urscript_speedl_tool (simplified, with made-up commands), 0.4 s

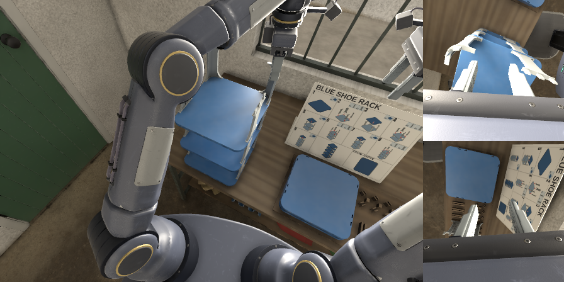R 453 356 393, -5 100 1, 23 0 97, 50. L 170 354 459, 6 100 -2, -22 0 -97, 50. Base. Camera 834, 0 84 54, 100 0 0

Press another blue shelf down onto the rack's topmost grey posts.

right: speedl(in_tool([0.008, 0.000, -0.002, 0.00, 0.00, 0.00]), a=5)
right: rq_move(140)
left: speedl(in_tool([-0.007, 0.000, -0.001, 0.00, 0.00, 0.00]), a=5)
left: rq_move(140)
set_base([0.011, -0.025, -0.125])
